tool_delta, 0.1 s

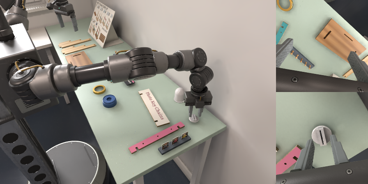R 225 665 640, 0 100 0, 100 0 -1, 32. L -408 375 1064, 0 100 0, -80 -1 59, 110. Camera 710, -4 63 78, 100 6 0

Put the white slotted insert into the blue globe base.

R501500514500500503492 L500500500
